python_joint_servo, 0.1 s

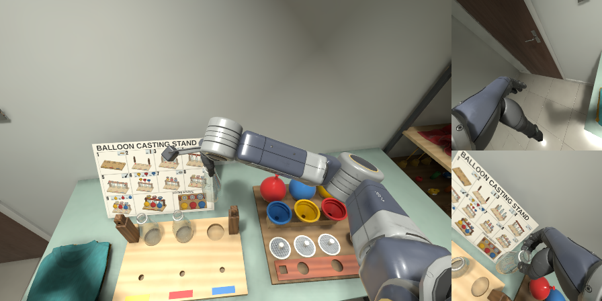R joints 19 71 -73 101 38 -94 62, 501 -13 1096, 1 -1 -100, 99 12 1, 23, tips 15 26 124, 24 64 125, 6 64 125, -10 42 56, -22 42 51. L joints 50 95 64 84 -54 -107 -68, 161 683 1245, 0 -1 -100, -60 -80 0, 96, tips 15 12 123, 21 -106 124, 4 -106 125, -13 -107 122, -28 -104 102. Torso joints 682. Base. Camera 115 -9 1546, 71 -10 -70, -13 -99 0
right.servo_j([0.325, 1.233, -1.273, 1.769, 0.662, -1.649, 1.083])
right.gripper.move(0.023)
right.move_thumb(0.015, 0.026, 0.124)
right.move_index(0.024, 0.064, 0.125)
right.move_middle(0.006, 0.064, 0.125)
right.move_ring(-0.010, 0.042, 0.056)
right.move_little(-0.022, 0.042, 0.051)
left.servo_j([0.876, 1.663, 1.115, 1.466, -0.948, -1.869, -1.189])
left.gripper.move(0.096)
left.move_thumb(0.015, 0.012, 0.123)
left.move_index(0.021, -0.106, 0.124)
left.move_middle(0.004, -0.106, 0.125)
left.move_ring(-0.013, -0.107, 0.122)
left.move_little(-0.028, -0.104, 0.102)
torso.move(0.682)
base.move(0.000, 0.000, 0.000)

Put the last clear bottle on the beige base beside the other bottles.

right.servo_j([0.360, 1.127, -1.369, 1.871, 0.567, -1.645, 1.155])
right.gripper.move(0.008)
right.move_thumb(0.016, 0.044, 0.119)
right.move_index(0.022, 0.055, 0.123)
right.move_middle(0.006, 0.055, 0.122)
right.move_little(-0.021, 0.042, 0.051)
left.servo_j([0.876, 1.662, 1.115, 1.465, -0.948, -1.868, -1.188])
